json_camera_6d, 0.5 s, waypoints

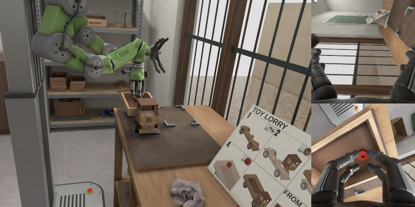R -95 -45 1288, -4 92 40, 18 -39 90, 18, tips 19 -17 147, 18 17 146, -18 17 147, -18 -17 147. L 52 -283 1434, 57 34 -75, -8 93 36, 126, tips 18 97 130, 18 -97 132, -18 -98 131, -18 98 132. Base. Camera 1364, 8 -93 -36
{"right": {"position": [-0.095, -0.045, 1.288], "rotation": [-0.984, -0.105, 0.147, 0.176, -0.389, 0.904], "gripper": 0.018, "thumb": [0.019, -0.017, 0.147], "index": [0.018, 0.017, 0.146], "middle": [-0.018, 0.017, 0.147], "ring": [-0.018, -0.017, 0.147]}, "left": {"position": [0.052, -0.283, 1.434], "rotation": [-0.818, 0.145, -0.556, -0.079, 0.930, 0.359], "gripper": 0.126, "thumb": [0.018, 0.097, 0.130], "index": [0.018, -0.097, 0.132], "middle": [-0.018, -0.098, 0.131], "ring": [-0.018, 0.098, 0.132]}, "base": [0.000, 0.000, 0.000]}

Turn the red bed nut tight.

{"right": {"position": [-0.097, -0.046, 1.290], "rotation": [-0.530, 0.301, -0.793, -0.841, -0.304, 0.447], "gripper": 0.018, "thumb": [0.018, -0.016, 0.147], "index": [0.018, 0.017, 0.147], "middle": [-0.018, 0.017, 0.147], "ring": [-0.018, -0.017, 0.147]}, "left": {"position": [0.052, -0.283, 1.434], "rotation": [-0.818, 0.145, -0.556, -0.079, 0.930, 0.359], "gripper": 0.126, "thumb": [0.018, 0.097, 0.130], "index": [0.018, -0.097, 0.131], "middle": [-0.018, -0.097, 0.131], "ring": [-0.018, 0.098, 0.132]}, "base": [0.000, 0.000, 0.000]}
